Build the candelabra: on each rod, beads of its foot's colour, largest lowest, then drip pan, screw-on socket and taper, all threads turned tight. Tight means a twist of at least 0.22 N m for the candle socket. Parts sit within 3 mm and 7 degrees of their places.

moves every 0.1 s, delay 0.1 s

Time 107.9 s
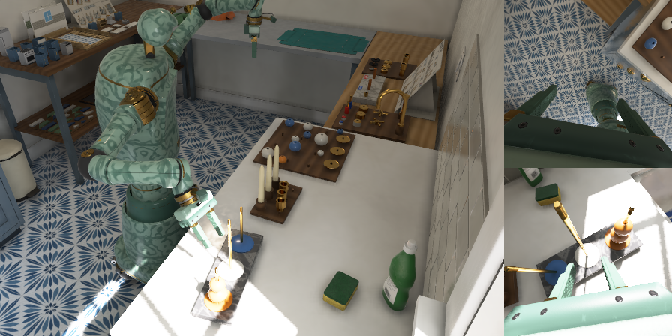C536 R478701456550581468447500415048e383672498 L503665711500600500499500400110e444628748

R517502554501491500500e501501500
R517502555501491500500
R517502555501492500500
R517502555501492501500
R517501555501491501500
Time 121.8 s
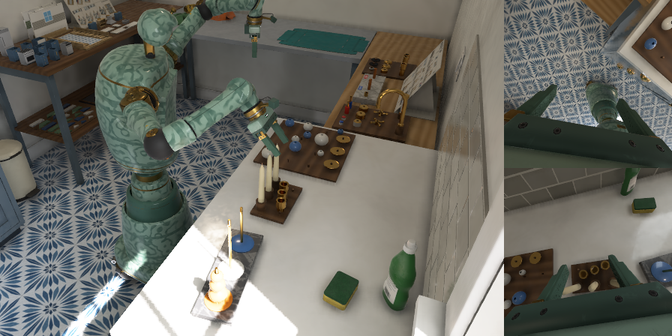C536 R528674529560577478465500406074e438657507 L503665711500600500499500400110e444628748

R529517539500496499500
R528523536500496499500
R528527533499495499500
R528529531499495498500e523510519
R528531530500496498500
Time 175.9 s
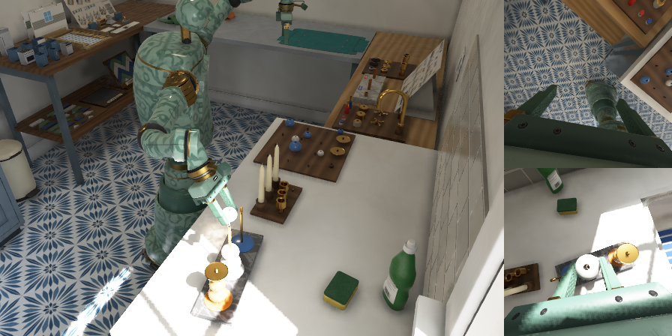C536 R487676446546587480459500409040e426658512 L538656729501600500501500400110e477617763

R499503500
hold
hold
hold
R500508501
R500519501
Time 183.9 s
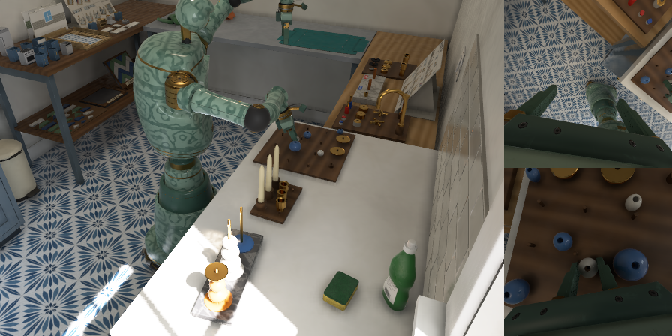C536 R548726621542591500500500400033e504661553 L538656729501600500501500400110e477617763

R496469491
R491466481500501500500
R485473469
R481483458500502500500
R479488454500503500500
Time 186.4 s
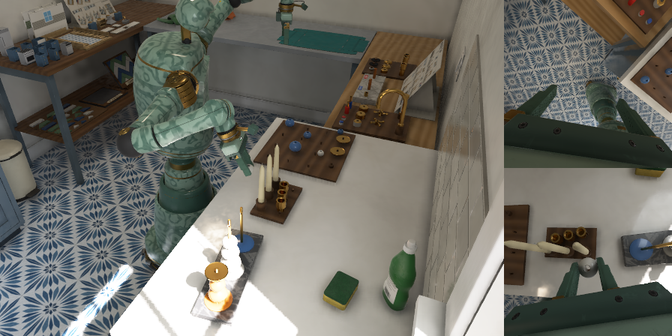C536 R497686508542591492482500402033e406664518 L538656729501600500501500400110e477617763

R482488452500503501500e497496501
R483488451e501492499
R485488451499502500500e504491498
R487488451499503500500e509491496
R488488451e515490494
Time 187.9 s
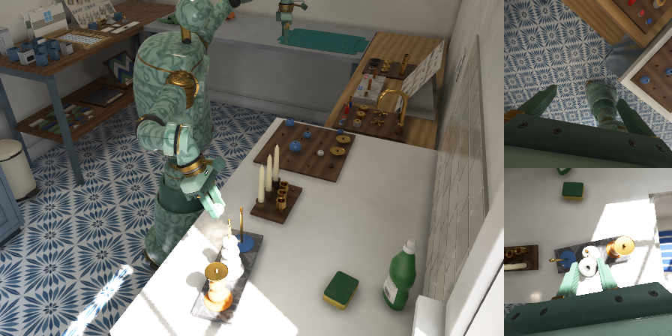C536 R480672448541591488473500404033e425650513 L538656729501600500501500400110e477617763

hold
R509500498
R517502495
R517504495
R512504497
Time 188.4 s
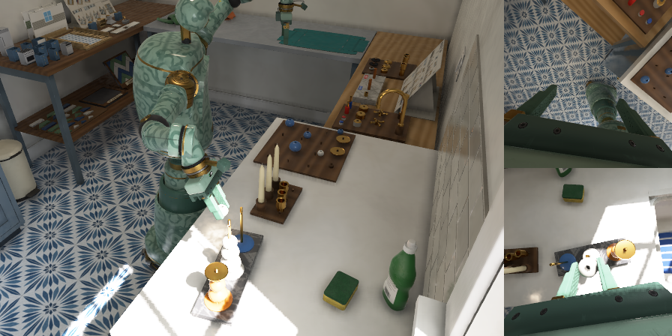C536 R485673446541591488473500404033e432651512 L538656729501600500501500400110e477617763

R506504498
R502505499
R500505500
R499505500
R499503500
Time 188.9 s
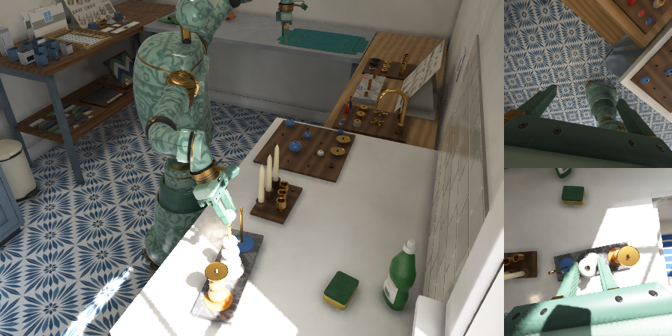C536 R487676446540591488473500404033e432651512 L538656729501600500501500400110e477617763

hold
hold
R500509500
R500519500
R499527500
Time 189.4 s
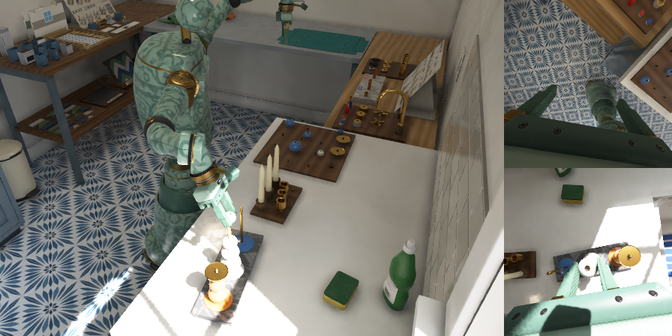C536 R487680446540591488473499404033e430652512 L538656729501600500501500400110e477617763

R499530501501500499497
R499523501
R499514500500500500514
R499506500
hold
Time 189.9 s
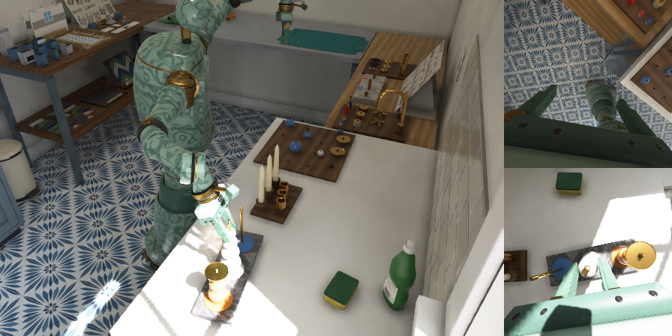C536 R487692445541591488473500404047e426654512 L538656729501600500501500400110e477617763

hold
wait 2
R493492503e493501501
R485484506500500500494e485500502
R481476514e477499504
R484473524e472497506
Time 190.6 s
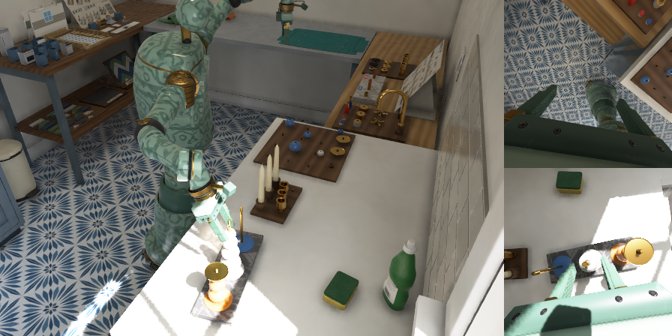C536 R483687447541591488473500404041e420653513 L538656729501600500500500400110e477617763

R500479534500499500500
R517487542
R526492545501498499500
R527493546
R527493546500498499500e499504500
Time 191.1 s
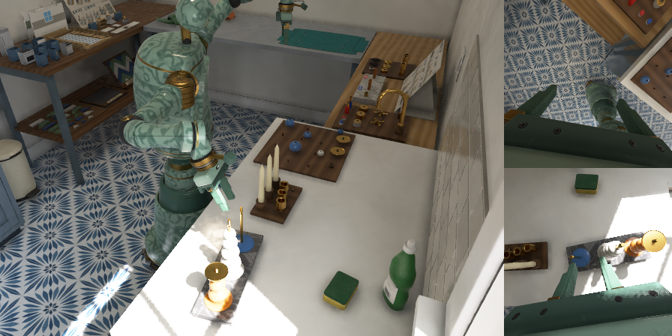C536 R488678468542590489474500403041e410653516 L538656729501600500501500400110e477617763

R527493546500498499500e505505498
R528493547501498499500
R528493547501498499500
R528494546
R528493546501498499500
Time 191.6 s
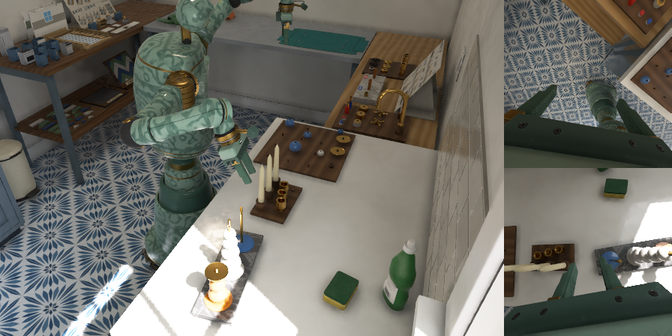C536 R502674493543590489477499403041e415654514 L538656729501600500501500400110e477617763

R527494546500498499500
R527496546500498499500
R527500546
R527504545501499499500
R527508545501498498500
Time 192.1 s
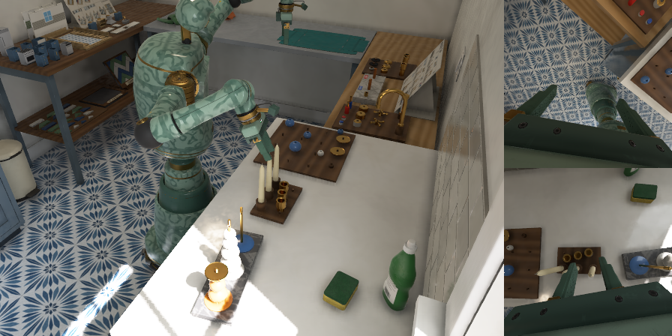C536 R517673518544589490479499402041e429653512 L538656729501600500501500400110e477617763

R526512544
R525516543500498499500
R524519542
R524521541500498499500
R523523541e535503505
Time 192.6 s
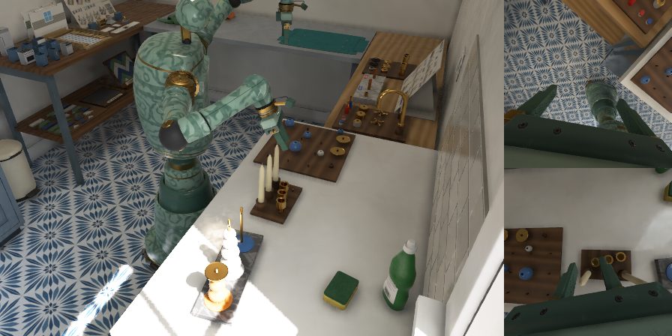C536 R532681542546588491482500402041e448656513 L538656729501600500501500400110e477617763

R523523541500498499500
R524522540
R524524540500498499500
R524523540
R523522541501499499500
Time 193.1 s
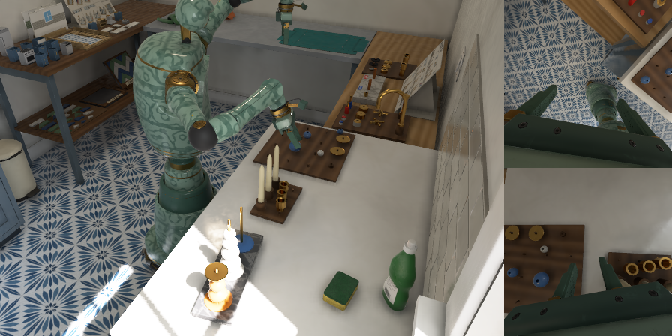C536 R545695564547588492485499401041e470660520 L538656729501600500501500400110e477617763

R523523541501498499500
R524523540500498498500
R523522539
R522520537500499499500e530508526
R519519533e525508525
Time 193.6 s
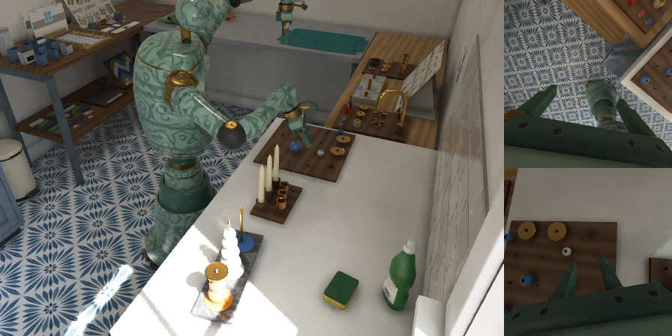C536 R558707587549587493487500401041e489667534 L538656729501600500501500400110e477617763

R514513524500499499500e517507519
R509508516e511502512
R504504507e505499505
hold
hold
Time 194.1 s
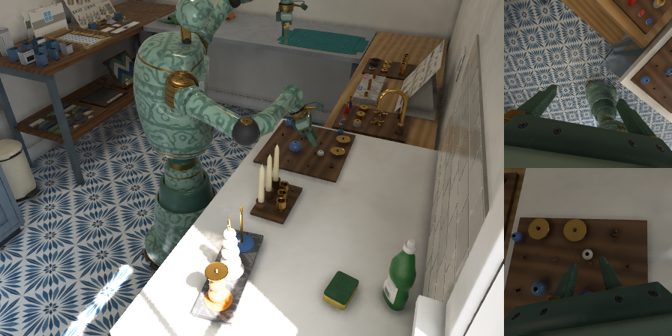C536 R564713597549587494488500401041e495668540 L538656729501600500501500400110e477617763

hold
hold
R504507500
R508514500
R510518499
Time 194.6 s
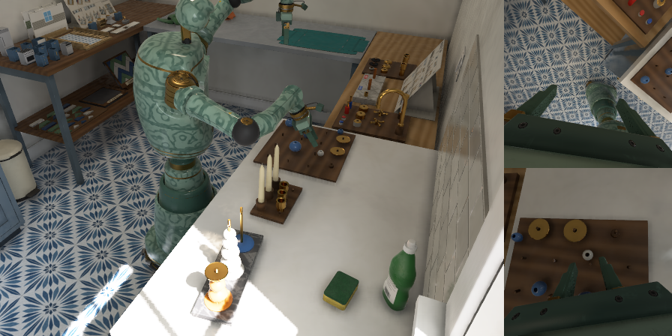C536 R565715597549587494488500401041e495670541 L538656729501600500501500400110e477617763

R510518499
R510517499
R509517499e502505504
R507512499e502500503
R504506499e501498501
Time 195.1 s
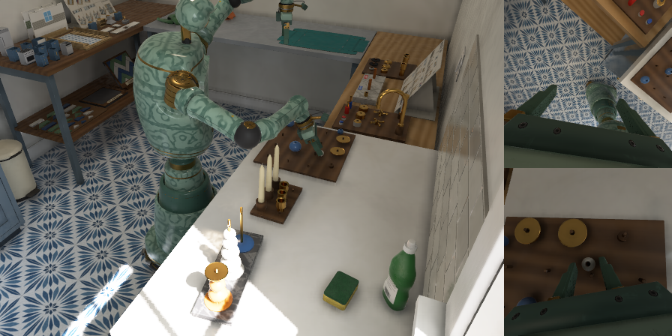C536 R570725596549587494488500401041e496673544 L538656729501600500501500400110e477617763

R501502500
hold
hold
R499500500500500500481
hold
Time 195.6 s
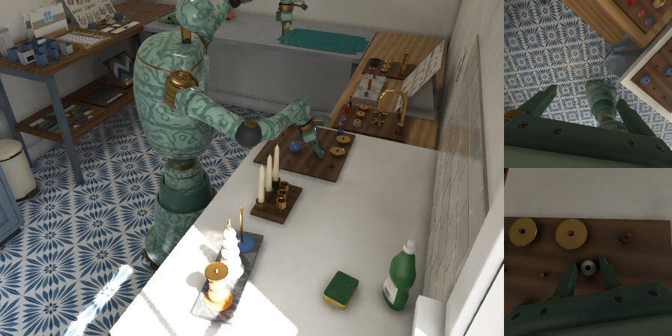C536 R571726596549587494488500401029e497673544 L538656729501600500501500400110e477617763

R500499500
hold
hold
hold
R499489500
R499478499
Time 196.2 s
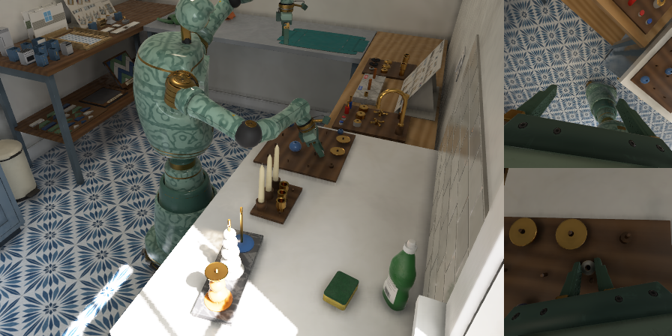C536 R571724596550587494488500401025e497672544 L538656729501600500501500400110e477617763

R495469492
R489464483
R482469472500501500500
R477477462
R474481458500501500500
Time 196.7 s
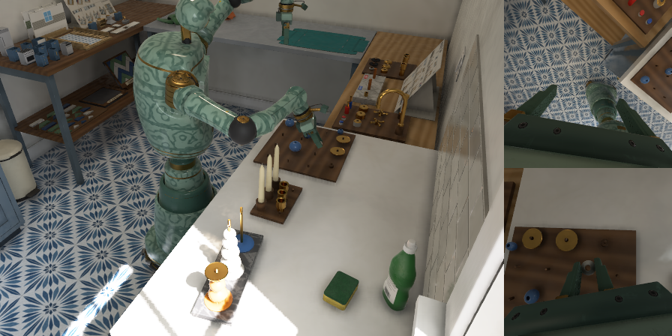C536 R564709584550586493487500401025e489664533 L538656729501600500501500400110e477617763

R474482457500502500500
R474481457
R474482458500501501500
R474482458500502501500
R474482458
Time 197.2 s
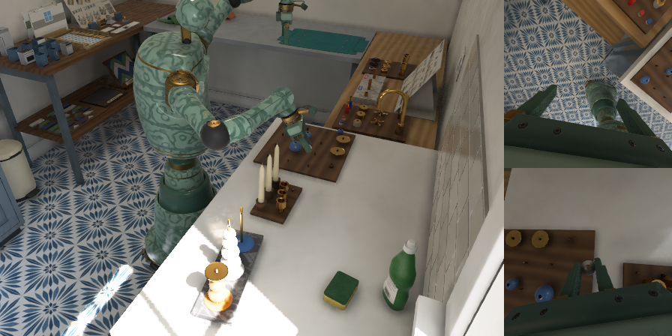C536 R550699561550587492485500401025e467659519 L538656729501600500501500400110e477617763

R474482458500501500500
R473482458500501500500
R474482458500502500500
R474482458
R474483457499502501500
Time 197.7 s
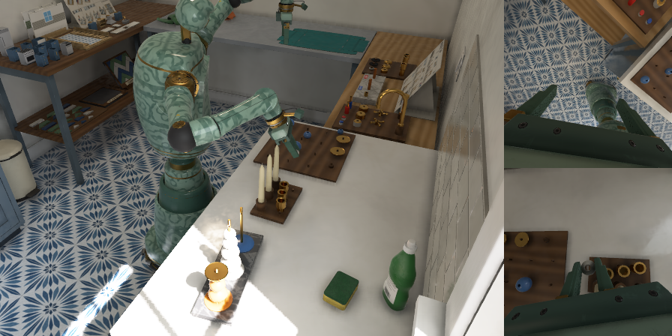C536 R536689538550586492483501402025e444656512 L538656729501600500501500400110e477617763

R474484457
R474486457500502500500
R473487457500502500500e467501501
R473489457e471504502
R473491456500502500500e473501504
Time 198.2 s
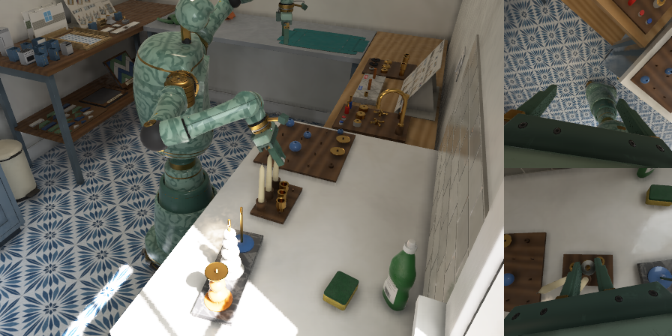C536 R522681514549586490480500402025e425656512 L538656729501600500501500400110e477617763

R473492456e477499504
R473493456499501501500e480500504
R473493456499502500500e482500504
R472495456
R472494456500502500500
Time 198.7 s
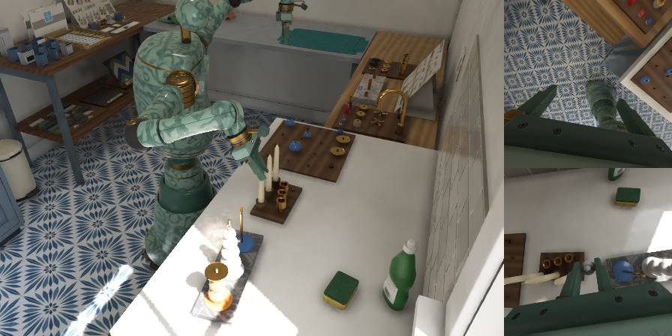C536 R507678490549586489477500403025e414655515 L538656729501600500501500400110e477617763

R472494455
R473494456499501501500
R473494456499502501500e501498500
R473494456e505499499
R473494456499502500500
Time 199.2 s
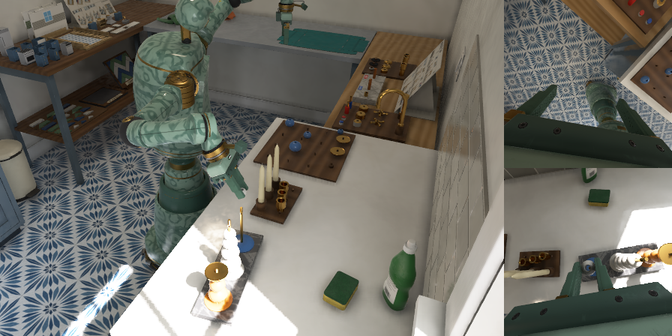C536 R492675465548587488475501403025e413653515 L538656729501600500501500400110e477617763

R475494459
R478494464
R484496473499501500500
R490498482
R495498491500501501500
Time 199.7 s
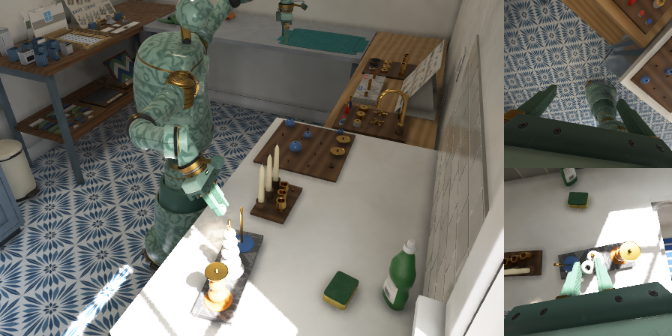C536 R481673448549586487473500404025e419650514 L538656729501600500501500400110e477617763

hold
hold
hold
R508501498
R515503496
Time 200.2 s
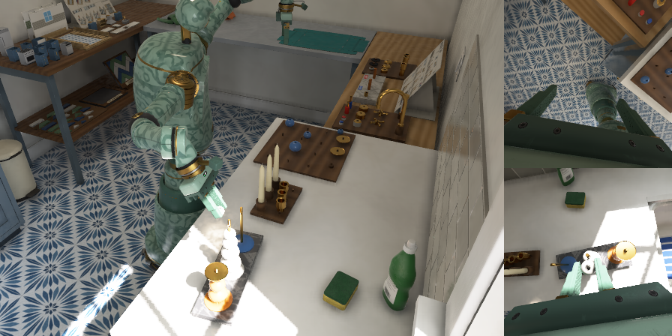C536 R482673447548587487473500404025e422649513 L538656729501600500501500400110e477617763

R515504496
R511504497
R505504498
R501504500
R500505500
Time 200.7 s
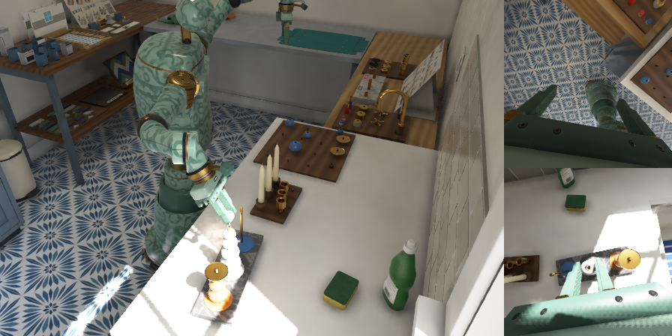C536 R487675446548587487473500404025e426650513 L538656729501600500501500400110e477617763

R500505500
hold
R499501501
hold
hold
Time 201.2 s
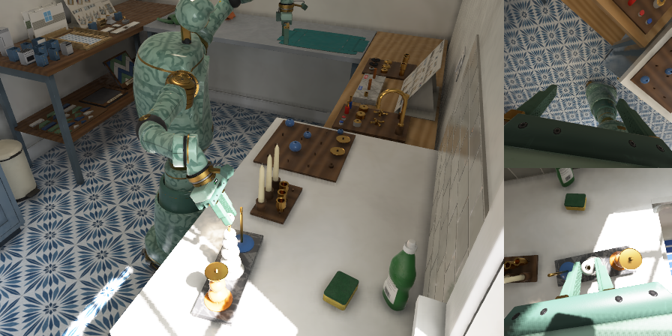C536 R487677446548587487473500404025e425651513 L538656729501600500501500400110e477617763

R500509500
R500518500
R499519500
R499514500500500499514
R500507500
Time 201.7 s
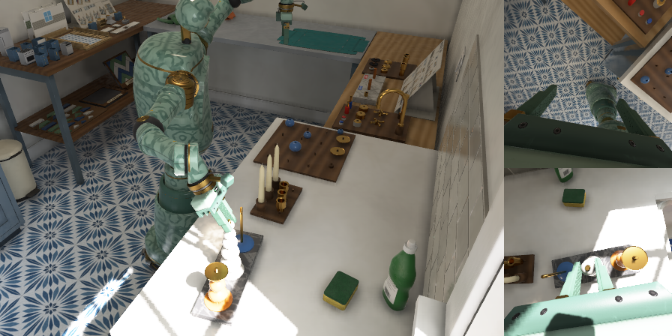C536 R487684446548587487473500404039e423652513 L538656729501600500501500400110e477617763

hold
hold
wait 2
R494490502e497500500
R489481505500500500535e493500501
R487475514e483497504
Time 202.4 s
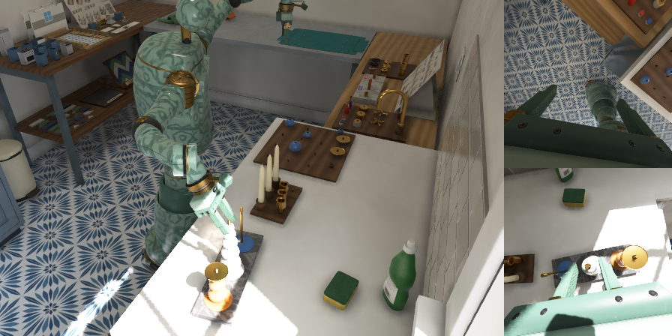C536 R485681446549586487473500404050e421652513 L538656729501600500500500400110e477617763

R490475525
R500483537
R511494546500499500500
R518500549
R522501548501498500500e492507502
